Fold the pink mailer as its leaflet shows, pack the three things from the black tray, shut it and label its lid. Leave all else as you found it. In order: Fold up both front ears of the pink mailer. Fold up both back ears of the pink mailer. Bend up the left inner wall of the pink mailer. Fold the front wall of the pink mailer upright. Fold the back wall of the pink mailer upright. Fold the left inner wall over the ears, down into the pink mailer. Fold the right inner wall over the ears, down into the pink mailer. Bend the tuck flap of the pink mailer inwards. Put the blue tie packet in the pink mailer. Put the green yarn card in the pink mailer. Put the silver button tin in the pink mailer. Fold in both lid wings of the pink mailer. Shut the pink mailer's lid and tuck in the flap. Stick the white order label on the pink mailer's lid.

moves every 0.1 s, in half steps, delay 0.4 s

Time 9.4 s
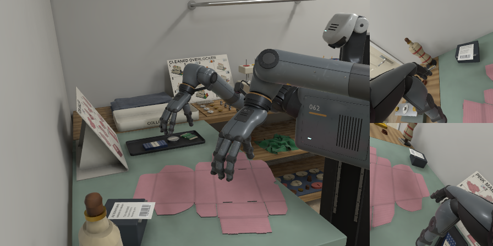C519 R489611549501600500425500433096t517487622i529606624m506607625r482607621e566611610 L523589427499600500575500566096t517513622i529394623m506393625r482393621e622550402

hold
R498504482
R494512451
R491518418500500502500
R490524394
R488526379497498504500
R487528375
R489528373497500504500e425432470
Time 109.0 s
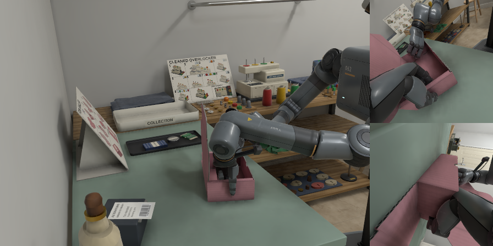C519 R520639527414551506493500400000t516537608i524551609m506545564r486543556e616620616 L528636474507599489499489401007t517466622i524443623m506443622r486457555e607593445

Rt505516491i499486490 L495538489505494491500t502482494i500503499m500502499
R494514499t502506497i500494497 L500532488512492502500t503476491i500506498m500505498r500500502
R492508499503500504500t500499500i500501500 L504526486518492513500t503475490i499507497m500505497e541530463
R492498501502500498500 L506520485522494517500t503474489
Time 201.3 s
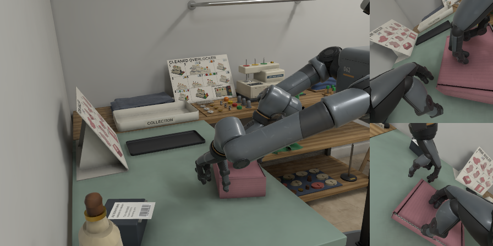C519 R546623495514599500401514500059t517510624i527587625m506584624r487540566e584598581 L514628474509600500564495423065t516494624i527413625m506413625r487460566e606556436

R495470582503440496500 L482474439520462545500t500502500i500499500m500499500r500500501
R495470582503440496500 L482478439520462547500i500499500m500499500
R495470584503440496500 L482480441520462547500m500499500
R495470584502442498500 L481482445520462545500
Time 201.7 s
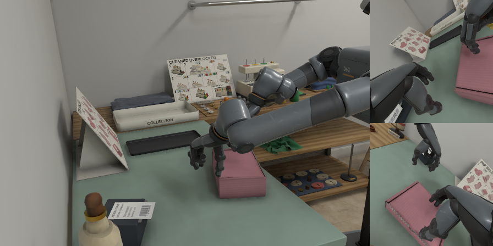C519 R545611506514599504404515475070t516503624i528591624m506590625r487540566e582594589 L509612467494600506572509431058t517490624i527416625m506415625r487460566e610550432

R494472576502446498500 L483484447518464543500
R495476570503450496500 L482486451515468540500
R495478564503454496500 L484488455515470536500
R496478560502458498500 L484490457516470534500
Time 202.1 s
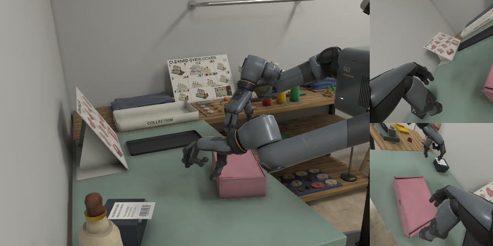C519 R544605524512599511425516435070t516503624i528590624m506590625r487540566e585592609 L503607454458590514579544458060t517491624i527415625m506415625r487460567e625556417

R497482552502464498500 L487492460512474530500
R497486540502472498500 L490498468509480523500
R497492524500484498500 L494502481506488515500
L497504492
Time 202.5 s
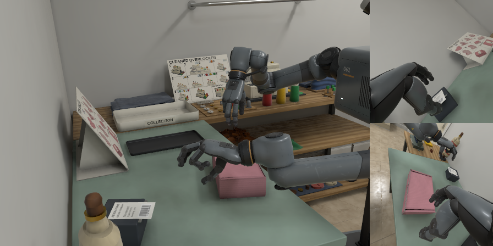C519 R543599539508599515454517413070t516503624i528590624m506590625r487540566e589589620 L499602444432573511571569483060t517491624i527415625m506415625r487460567e634580414

hold
R502500500502500500500
hold
hold
